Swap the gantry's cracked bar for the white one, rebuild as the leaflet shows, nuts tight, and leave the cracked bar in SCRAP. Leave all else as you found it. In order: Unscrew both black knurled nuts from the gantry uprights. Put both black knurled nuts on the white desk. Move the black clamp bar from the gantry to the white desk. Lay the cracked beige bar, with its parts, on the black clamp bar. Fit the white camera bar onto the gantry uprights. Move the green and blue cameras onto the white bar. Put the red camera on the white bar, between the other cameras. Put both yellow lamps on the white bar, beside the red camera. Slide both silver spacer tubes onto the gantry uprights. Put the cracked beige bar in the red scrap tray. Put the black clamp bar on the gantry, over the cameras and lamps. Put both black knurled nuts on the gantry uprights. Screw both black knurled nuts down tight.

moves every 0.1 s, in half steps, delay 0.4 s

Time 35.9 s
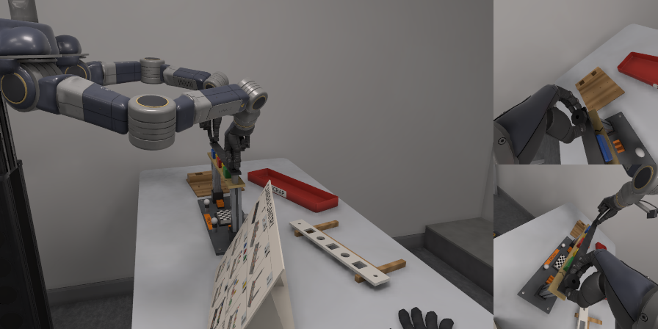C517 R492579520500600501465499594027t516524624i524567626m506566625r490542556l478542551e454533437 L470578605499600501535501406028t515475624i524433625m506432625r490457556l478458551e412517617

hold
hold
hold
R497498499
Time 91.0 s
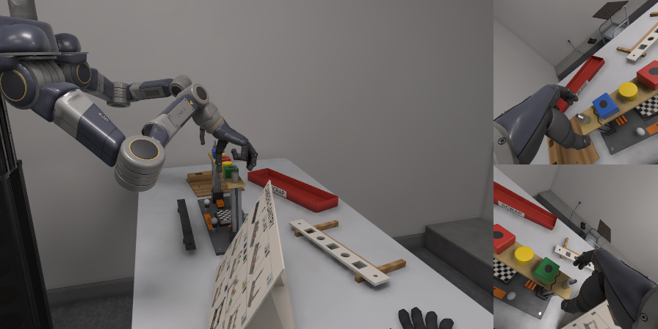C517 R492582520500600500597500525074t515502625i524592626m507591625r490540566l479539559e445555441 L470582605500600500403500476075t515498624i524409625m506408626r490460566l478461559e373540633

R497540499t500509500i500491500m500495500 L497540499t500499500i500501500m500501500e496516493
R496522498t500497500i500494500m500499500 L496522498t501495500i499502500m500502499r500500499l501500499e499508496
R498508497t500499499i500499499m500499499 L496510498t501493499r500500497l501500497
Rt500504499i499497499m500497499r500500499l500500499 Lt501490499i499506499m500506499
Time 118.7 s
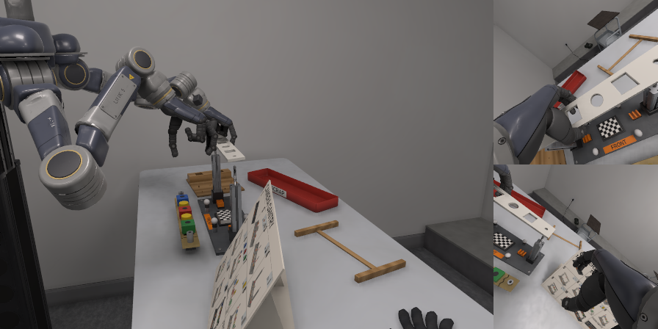C517 R467559480500600501597500523067t515506625i524588625m507587625r490540566l479539560e423553413 L480577562500600499404500473033t515479624i523428625m506434625r490457556l478458551e406540617

hold
Lt500488498i500509498m501503500
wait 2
L498506501499500498500
L500512500497502499500
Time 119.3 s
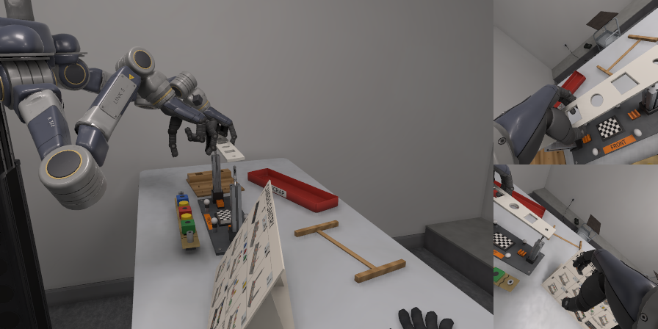C517 R467559480500600501597500523067t515506625i524588625m507587625r490540566l479539560e423553413 L480577562500600500404500473033t515479624i523428625m506434625r490457556l478458551e406540617

L500516500497502499500
L500518500
L498516501t503487498i499507499m499503499
L497512499
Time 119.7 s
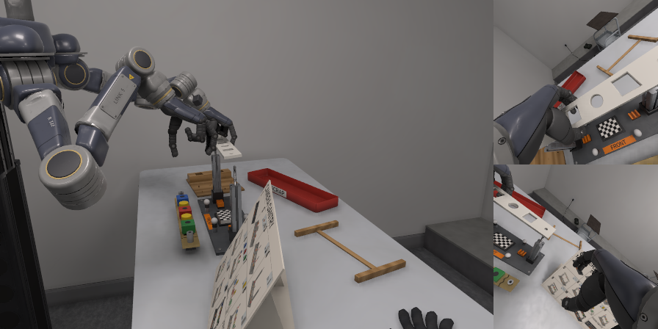C517 R467559480500600501597500523067t515506625i524588625m507587625r490540566l479539560e423553413 L480578562501600499404500473033t514479624i524429625m507434626r490457556l478458551e406541617

L497512499
L497514499
L498512501
L498508501e498498501
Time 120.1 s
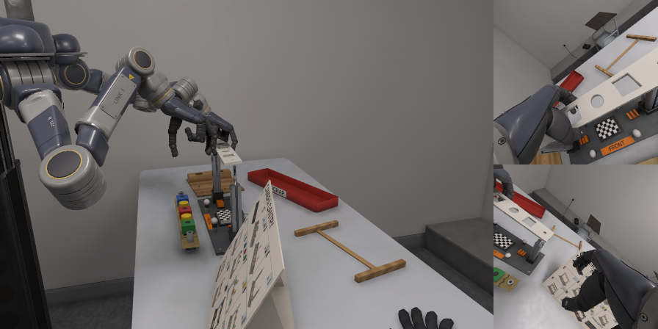C517 R467559480500600501597500523067t515506625i524588625m507587625r490540566l479539560e423553413 L480582562501600498403500474033t514479624i524429625m507434625r490457556l478458551e405543617

L498504501
hold
hold
hold
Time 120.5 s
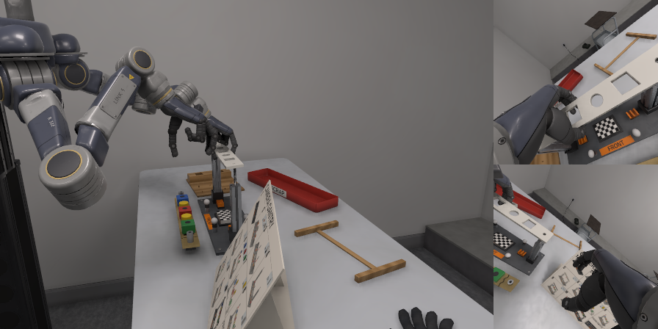C517 R467559480500600501597500523067t515506625i524588625m507587625r490540566l479539560e423553413 L480585562501600498404500474033t515479624i524429625m506434625r490457556l478458551e404545617

L497490499
L497480499
L497474499
L497474499
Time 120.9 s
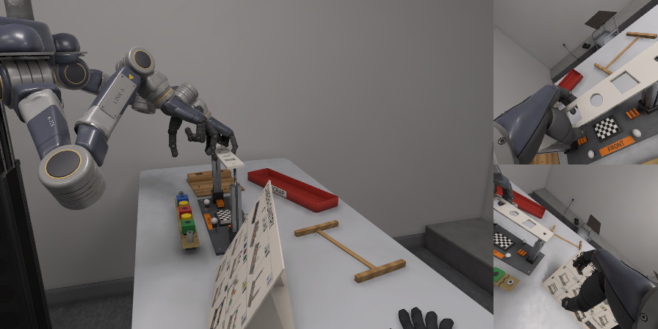C517 R467559480500600501597500523067t515506625i524588625m507587625r490540566l479539560e423553413 L480586562501600498404500474033t515479624i524429625m506434625r490457556l478458551e404544617

L497480499
L497488499
L498494501
hold
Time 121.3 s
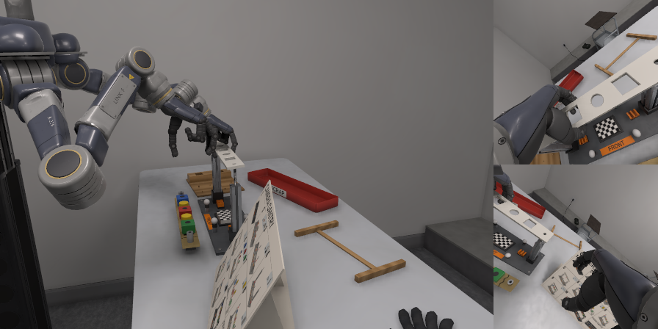C517 R467559480500600501597500523067t515506625i524588625m507587625r490540566l479539560e423553413 L480583562501600498404500474033t515479624i524429625m506434625r490457556l478458551e404543617

hold
L498498501499500503500
L499500503499500506500
L499504503499500506500
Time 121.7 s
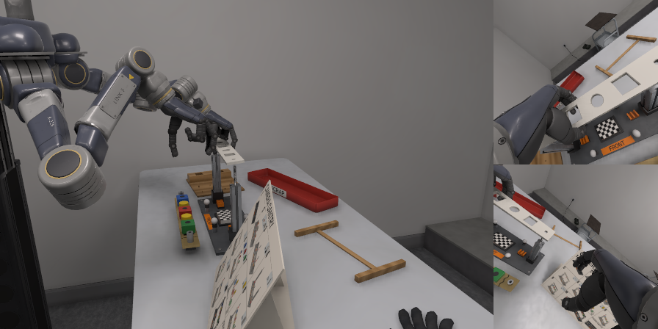C517 R467559480500600501597500523067t515506625i524588625m507587625r490540566l479539560e423553413 L480580562501600498404500474033t515479624i524429625m506434625r490457556l478458551e405542617

L498506501
L498510501
L498512501
L498512501
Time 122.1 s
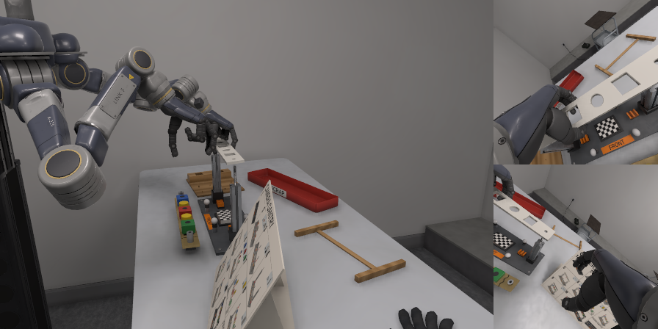C517 R467559480500600501597500523067t515506625i524588625m507587625r490540566l479539560e423553413 L480580562498600498404498474033t515479624i524429625m506434625r490457556l478458551e405542617

L497510499
L497510499e500500500
L497508499e501498502
Lt500488498m500503499
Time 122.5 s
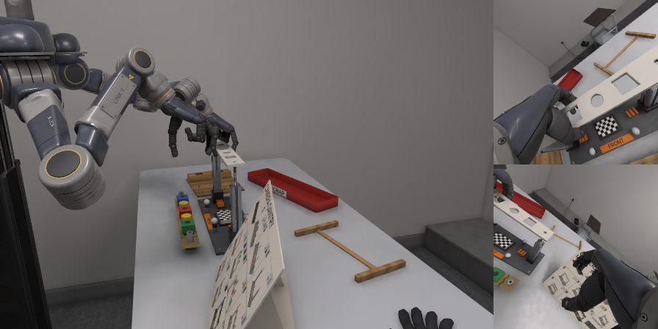C517 R467559480500600501597500523067t515506625i524588625m507587625r490540566l479539560e423553413 L481583562497600497404497474033t515479624i524429625m506434625r490457556l478458551e405543616

hold
L498498501
hold
L498500501
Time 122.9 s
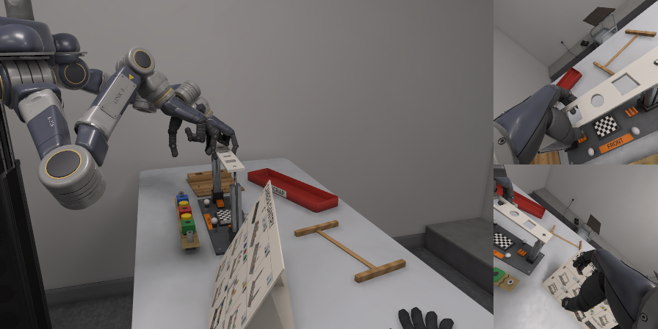C517 R467559480500600501597500523067t515506625i524588625m507587625r490540566l479539560e423553413 L481585562497600497404497474033t515479624i524429625m506434625r490457556l478458551e405543616

L497512499
L497526499
L497532502
L497534502
L497532499
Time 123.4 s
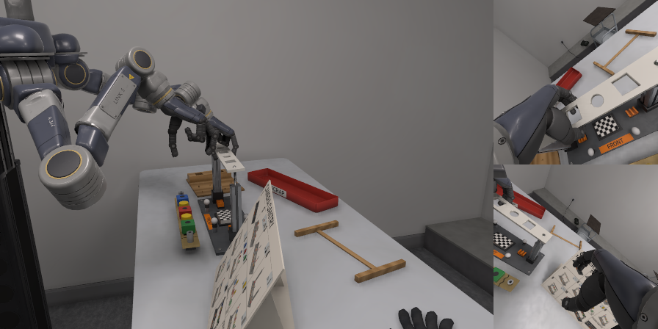C517 R467559480500600501597500523067t515506625i524588625m507587625r490540566l479539560e423553413 L481586562497600497404497474033t515479624i524429625m506434625r490457556l478458551e405544616

L497528499
L497518499
L498510501
L498504501
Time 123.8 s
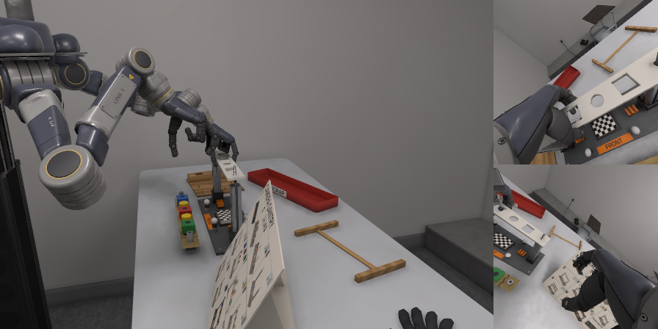C517 R467559480500600501597500523067t515506625i524588625m507587625r490540566l479539560e423553413 L481592562497600497404497474033t514479624i524429625m506434625r490457556l478458551e403547616

hold
L497498499
Le504492502
hold
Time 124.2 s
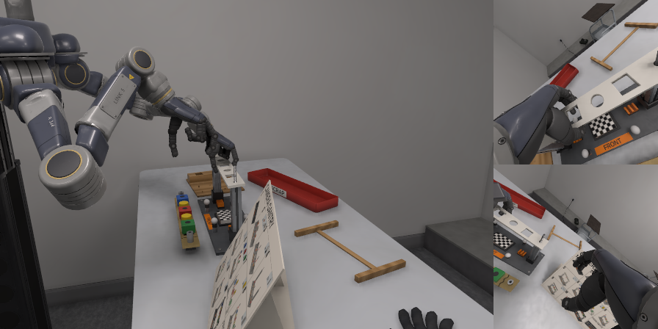C517 R467559480500600501597500523067t515506625i524588625m507587625r490540566l479539560e423553413 L481597562497600497404497474033t514479624i524429625m506434625r490457556l478458551e402550615

hold
hold
Lt501491498i499506499m500502499
Lt500497500i500502500m500501500
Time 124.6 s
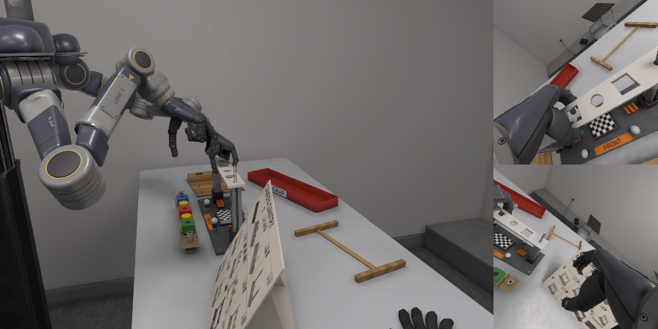C517 R467559480500600501597500523067t515506625i524588625m507587625r490540566l479539560e423553413 L480598562497600497404497474033t514479624i524429625m506434625r490457556l478458551e402549615

Lt500501500i500499500m500499500
Lt500502500i500498500m500497500
Lt500502500i500497500m500496500
Lt500503500i500496500m500495500
Lt500512500i500487500m500484500r500502504l501502502
Lt501513500i500482500m500482500r500501504l500501503
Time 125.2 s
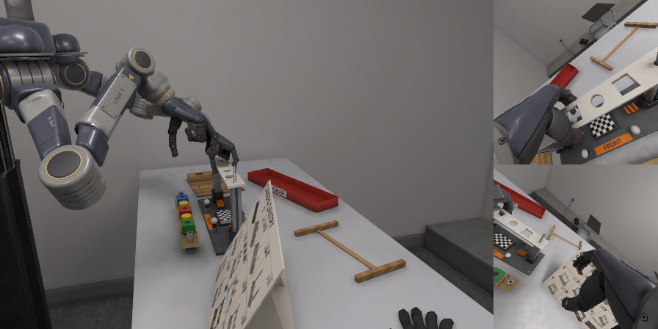C517 R467559480500600501597500523067t515506625i524588625m507587625r490540566l479539560e423553413 L480597562497600497404497474036t514481624i524428625m506434625r490457556l478458551e402549615

Lt501509500i500489500m500485500r500502507l500501504
Li500497500l500501503
Lr499500504l501502504
Lr500500502
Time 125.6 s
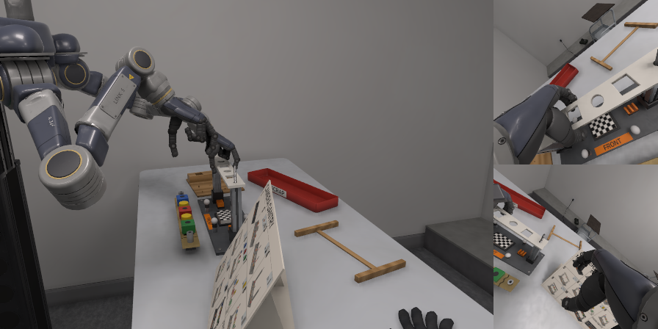C517 R467559480500600501597500523067t515506625i524588625m507587625r490540566l479539560e423553413 L480597562497600497404497474052t514488624i524419625m506423625r490458557l478459552e402549615

Lr500500502l501501503
L498498501r500500502l500500502
L498496501r500500502
L498494501
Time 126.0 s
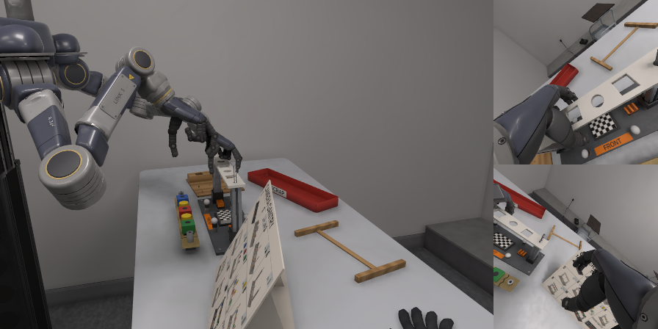C517 R467559480500600501597500523067t515506625i524588625m507587625r490540566l479539560e423553413 L480597562497600497404497474067t515494624i524412625m506412625r490459563l479461557e402549615

L497490499
L497486499
R498500504 L497482499
R492504520 L498472501
R486510540 L498458501
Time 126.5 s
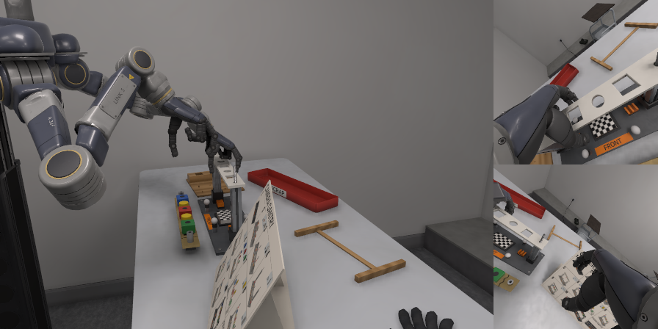C517 R467559480500600501597500523067t515506625i524588625m507587625r490540566l479539560e423553413 L481597562497600497404497474067t515494624i524412625m506412625r490459566l479461559e402549615

R480528561 L495438503
R476548573 L487424506e509462513
R475568571 L460438519
R478582565500498500500e497534531 L430464532
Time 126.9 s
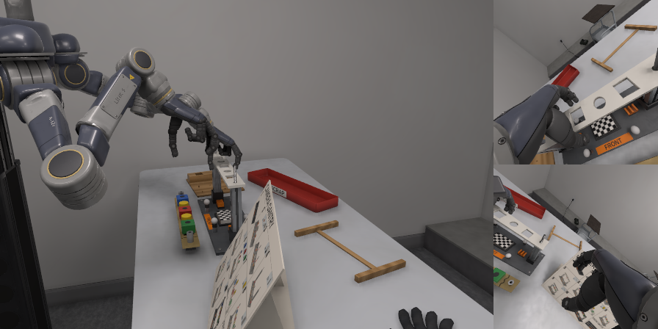C517 R466559482500600501597500523067t515506625i524588625m507587625r490540566l479539560e424553414 L480593562497600497404497474067t515494624i524412625m506412625r490459566l479461559e403547616

R478590560e489534527 L416500539
R478592558e485536529 L417532538502502499500
R482594555e484536530 L428560533
R484594556e485534532 L441576530502500499500
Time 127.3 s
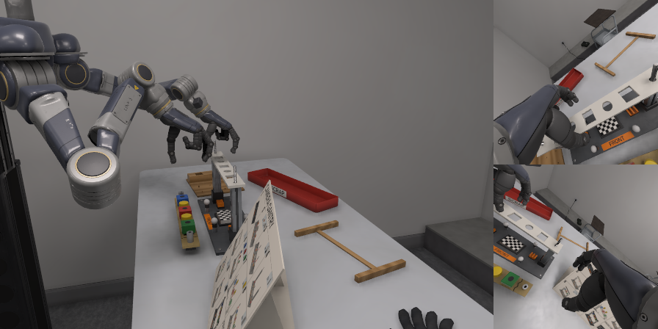C517 R462569496500600500597500523067t515506625i524588625m507587625r490540566l479539560e429557422 L477579564497600498404497474067t515494624i524412625m506412625r490459566l479461559e403541619

R484594556e487532535 L446582526502500499500
R482592555500498500500e490530535 L446582524502502499500
R482584548e492526534 L447582521
R484572542e492522532 L448580523
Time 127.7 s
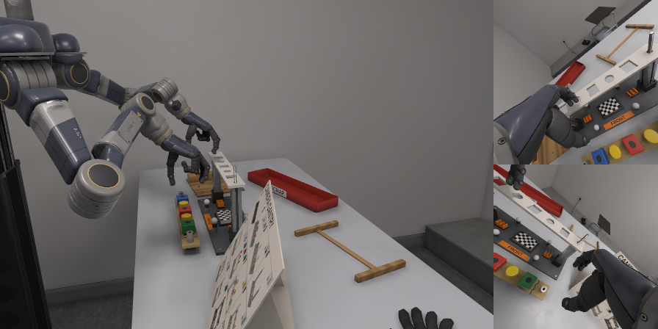C517 R458590509500600500597500523067t515506625i524588625m507587625r490540566l479539560e426565428 L460585572498600498403498475067t515494624i524412625m506412625r490459566l479461559e386547627

R489552531 L453572519502500499500
R493532519 L461560517
R497514507 L472544512e467498500
L482526505500502500500e482496502
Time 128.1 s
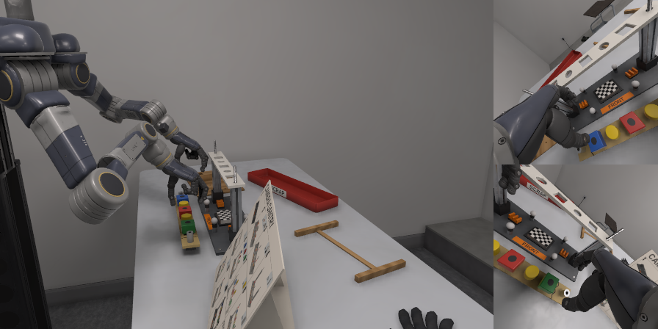C517 R454610521500600500597501524067t515506625i524588625m507587625r490540566l479539560e424571436 L448603578499600499403499475067t515494624i524412625m506412625r490459566l479461559e367554628

L491512501e493498500
hold
hold
hold
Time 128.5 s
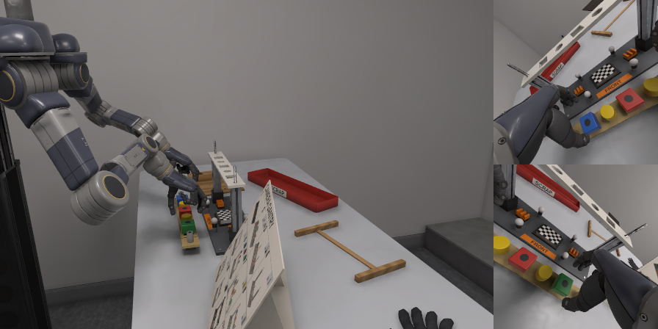C517 R453618526500600500597500524067t515506625i524588625m507587625r490540566l479539560e422574440 L440617581500600500403500475067t515494624i524412625m506412625r490459566l479461559e355556627

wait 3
L500498500
hold
L499498498
hold
R499502498t500502500i500495501m500496500 L499502498t500496500i500504500m500504500
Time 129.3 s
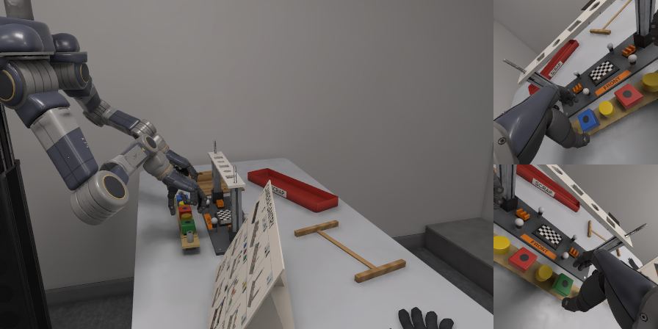C517 R453618526500600500597500524067t515506625i524588625m507587625r490540566l479539560e422574440 L439618582500600500403500476067t515494624i524412625m506412625r490459566l479461559e354556627

R499518498t500503500i500494501m500495500 L499518498t500495500i500505500m500505500
R499536498i500495500m500495500 L499536498502498499500t500495500i500505500m500505500
R498546501502502499500t500502500i500496500m500495500 L499544498t500495500i500505500m500505500
R498544501t500503500i500496500m500495500 L499544498t500496500i500505500m500505500
R499532498i500495500m500495500e498504501 L497532499t500496500i500505500m500505500
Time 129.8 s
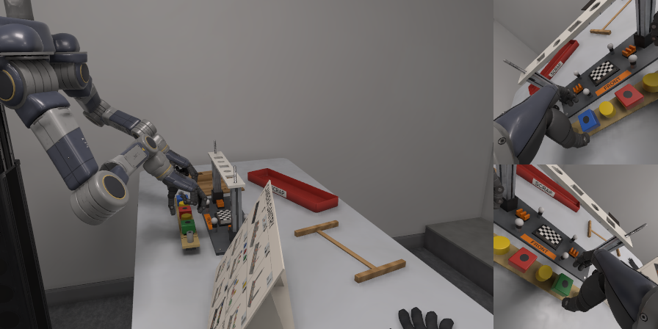C517 R453618526500600500597500524066t515506625i524587625m507587626r490540566l479539560e422574440 L439618582500600500403500476066t515494624i524413625m506413625r490459566l479461559e354556627

R499520498t500503500i500495500m500495500 L497520499t500496500i500505500m500505500
R499510498t500503500i500494500m500494500 Lt500496500i500505500m500505500
Rt500504500i500494500m500495500 L499502498t500496500i500505500m500505500
Rt500504500i500494500m500494500 Lt500496500i500505500m500505500
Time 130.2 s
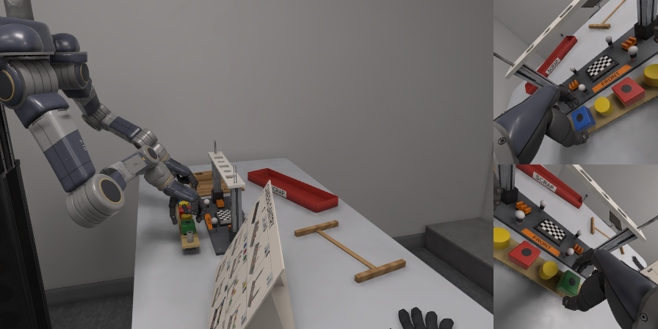C517 R453627526500600500597500523056t515509625i524580626m506580626r490540566l479539560e419576441 L439627582500600500403500475053t515488624i524419625m506419625r490459566l479461559e353560624

Rt500505500i500494500m500494500 Lt500496500i500505500m500505500
Rt500505500i500499500m500494500 Lt499496500i500505500m500502500
Rt500501500m500494500 Lt500496499i500502499
Rt500507499i500496499m500497499r500500499l500500499 Lt501489498i499504499m500504498r500500497l500500498
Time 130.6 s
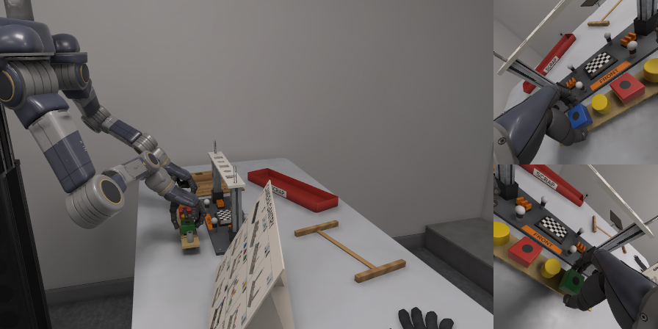C517 R453630526500600501597500523046t515513625i524574626m506574626r490540566l479539560e419576440 L439630582500600500403500475043t515483624i524425625m506425625r490459566l479461559e353561623

Rt501514497i499492498m500494497r500500497l500500498 Lt502483496i499507498m500508497l501500497
R497496499t501520496i499489497m499492496l501500497 L497496499t502483497
R499480498i499491498r500500497 L499478498t501483497i499509499m500509498r500500497l501499497
R499458498t501519497i499490498m499490497r500500497l501501497 L499458498i499510498
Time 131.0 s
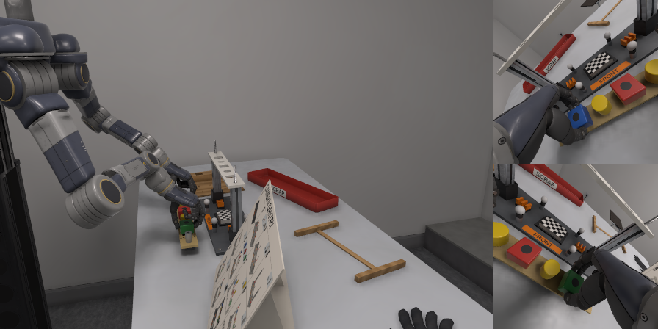C517 R453630526500600501597500523040t515515625i524571626m507569626r490540566l479539560e419576440 L439630582500600500403500475039t515482625i524428626m506427626r490459566l479461559e353561623

R502436499 L502438499r500500497l500499498e513472520
R506422501r499500497l500500498 L506422501i499509498r500500497l500500498
R519412504m500491497r499500497l500500498e538478513 L519410504
R533406507e548470518 L532406505r500499497l500499498
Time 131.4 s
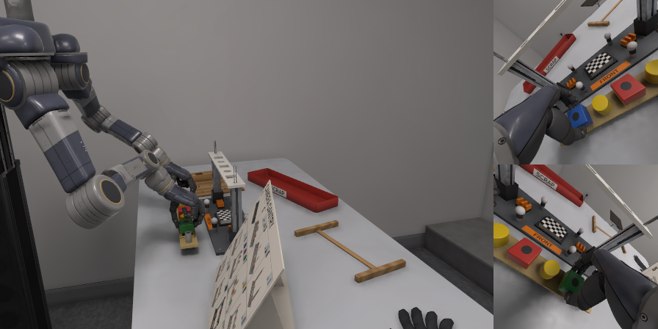C517 R453629526500600500597500523037t515517624i524569625m506569625r491540563l479539557e420576440 L439629582500600500403500475037t516480624i523428625m506428625r490460563l479461556e353561624

R543404510r500501497l500501498e552464523 L542404508
R545406511500498500500e554460527 L545406511
R547406510e554456527 L547406510r499499498l500499499
R550408510r500501499l500501499e552450528 L550408510
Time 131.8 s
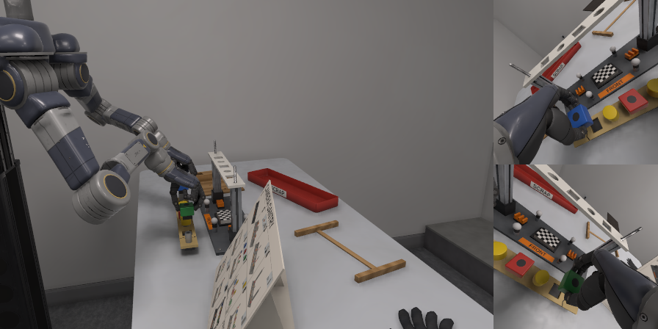C517 R455613526500600500597500523037t515517625i524569625m506568625r490540560l479539554e424573442 L441613582501600500403501475037t515481624i523429625m506429625r490460559l479460553e356555628

R559416513 L559416513
R570432516 L568430515
R576458517r500501499l500501499 L573456516e558470493
R570482516 L570482516e549478491
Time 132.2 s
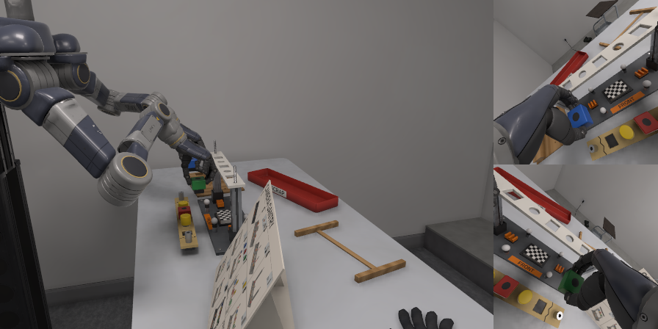C517 R465592529500600500597500524037t515517625i524568625m506568625r490541557l479540552e436564447 L451592585500600500403500475037t515481624i523429625m506429625r490458557l479459552e368546632

R553496511 L553498511e535488491
R532502505499498498500 L532502508
R513500501 L511500502
R502498499
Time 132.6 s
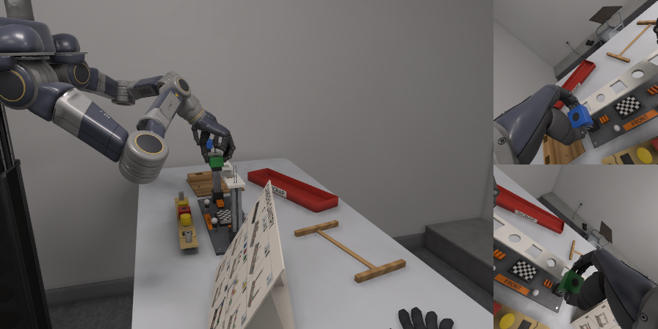C517 R480578533500600500597500524037t515517625i524568625m506568625r490541557l478541552e445554453 L466578589500600500403500475037t515481624i523429625m506429625r490458556l478458551e380538633

hold
R498500497502502499500 L499498498
hold
R499498498
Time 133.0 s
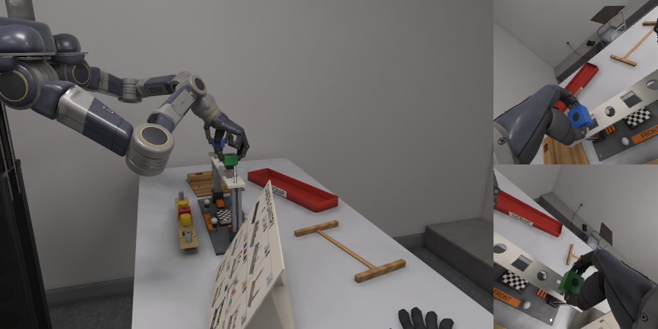C517 R489578535500600500597500525037t515517625i524568625m506568625r490542556l478542551e446552455 L474578591500600500403500475037t515481624i523429625m506429625r490458556l478458551e385536631

R499500498 L497500499
R497512499 L497512499
R496524498 L499524498
R499530498500498500500 L499530498
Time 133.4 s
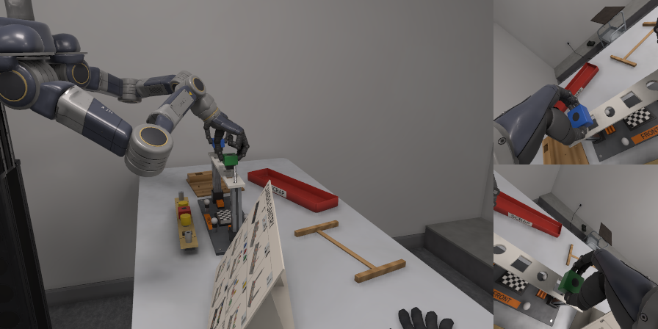C517 R489578535500600500597500525037t515517625i524568625m506568625r490542556l478542551e446552455 L474578591500600500403500475037t515481624i523429625m506429625r490458556l478458551e385536631

R499530498 L499530498
R498526497e496504498 L499526498
R498520497 L496520498
R499512498 L496514498
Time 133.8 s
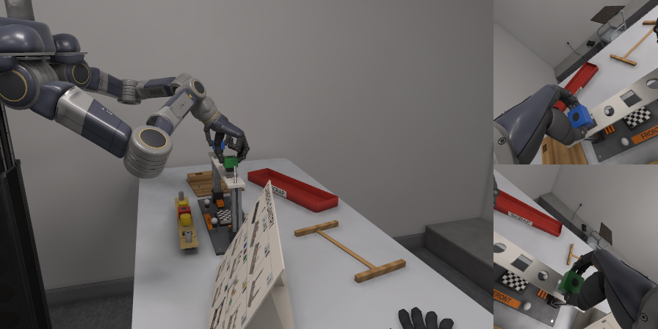C517 R489581535500600500597500524037t515517625i524568625m506568625r490542556l478542551e445553455 L475581591500600500403500475037t515481624i523429625m506429625r490458556l478458551e385538631

R499508498 L499508498
L499502498
R498500497
hold
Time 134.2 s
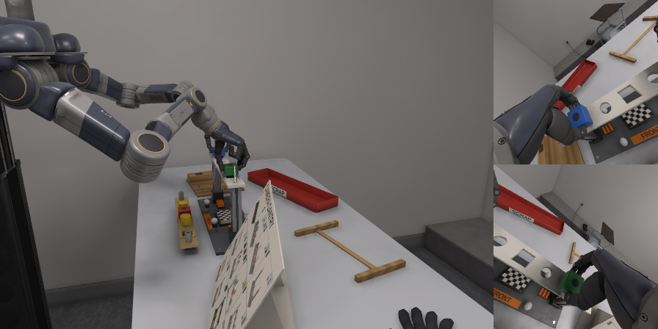C517 R489587535500600500597500525037t515517625i524568625m506568625r490542556l478542551e444555454 L475587591500600500403500475037t515481624i523429625m506429625r490458556l478458551e384541630

hold
hold
hold
hold
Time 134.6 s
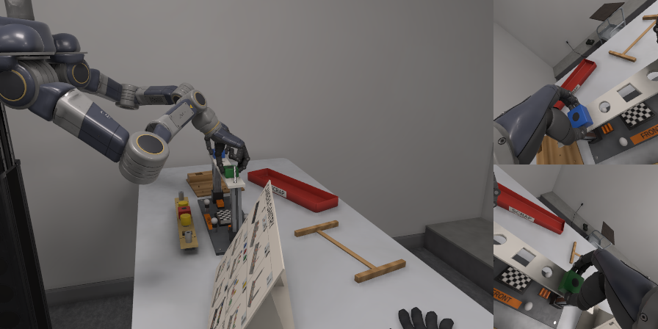C517 R489588535500600500597500525037t515517625i524568625m506568625r490542556l478542551e444556454 L475588591500600500403500475037t515481624i523429625m506429625r490458556l478458551e384542630

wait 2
Rt501510499i499495499m500495499 Lt501491499i500504500m500504499
R496496498t499500500i500499500m500499500 Lt500499500i500501500m500501500
R496494498t500499500i500502500m500501500 L498494497t500501500i500498500m500498500
R499490498t500498500i500503500m500503500 L498490497t500502500i500497500m500497500
R497474499t500497500i500504500m500504500 L498474497t500503500i500496500m500496500
R489458502t500493500i500510500m500511500r500499502l500499501 L497454499t500507500i500492500m500492500r500501502l500501501e510470508
R467452512t500491500i500513500m500514500r500497503l500500503 L493428504t500506500r501503503l500500503
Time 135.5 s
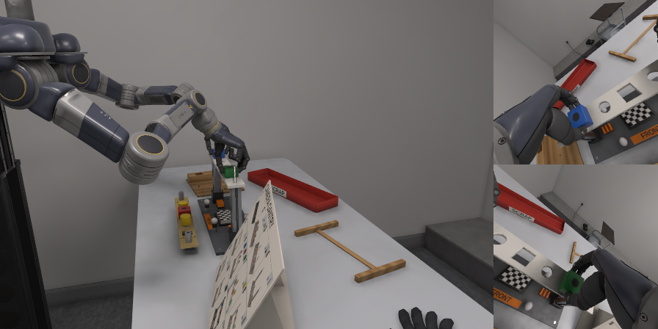C517 R489588535500600500597500525038t515516625i524569626m507569626r490542556l478542551e443556454 L475588591500600500403500475038t515482624i524428626m506428626r490458556l478458551e384542630

R440454525t500496500r500499506l500499504 L484414513t500503500r500501506l500502505
R418476535r500499504l501497504e506494534 L461432538l500501503
R407508540498502501500r500500504l501498505e498506537 L437460564t500499500r500500503l501503504
R408538539t500501500 L425478579498500501500r500500502l501501503
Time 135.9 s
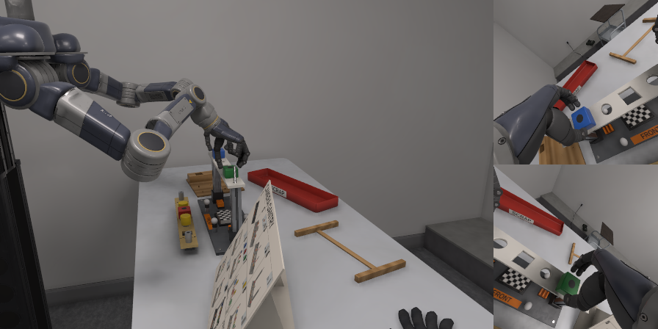C517 R488583535500600500597500525047t515512625i524574626m507574626r490542556l478542551e445554454 L475583591501600500403501475047t515485625i524424626m506424626r490458557l478458551e385539631

R418560535r500500502 L424484581r500500502l501501503e398500517
R434580527r500500502l500500502 L430490572r500500502e407498509
R447590521 L442490560r500500502l500500501e420500503
R453594517r500500502 L458492542r500500502
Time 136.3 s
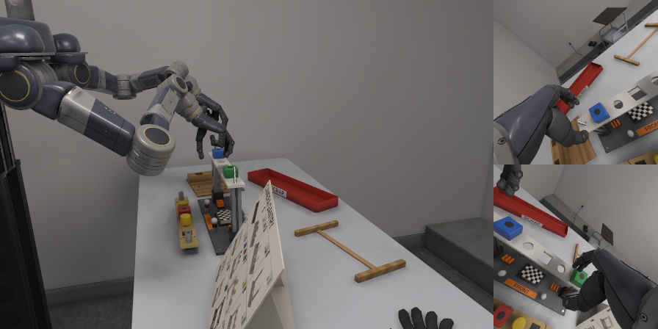C517 R472578542500600500597500525062t515508625i524584626m507585626r490540562l479539556e446553461 L467569599501600500403501475054t515488625i524419626m506419626r490460562l478460556e376533635

R456594517 L473494525
R458586516e473528510 L486498512
R463574513e478520510
R475552509e482516509
